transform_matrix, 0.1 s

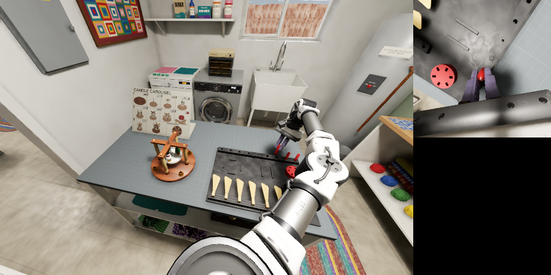R 831 -245 925, -21 20 -96, 71 71 0, 11. Base. Camera 252 18 1440, 73 16 -66, 21 -98 0
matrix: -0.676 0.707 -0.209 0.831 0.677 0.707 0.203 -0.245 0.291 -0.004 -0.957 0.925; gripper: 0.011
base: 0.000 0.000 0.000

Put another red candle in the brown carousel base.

matrix: -0.676 0.707 -0.210 0.824 0.676 0.707 0.206 -0.197 0.294 -0.002 -0.956 0.937; gripper: 0.000
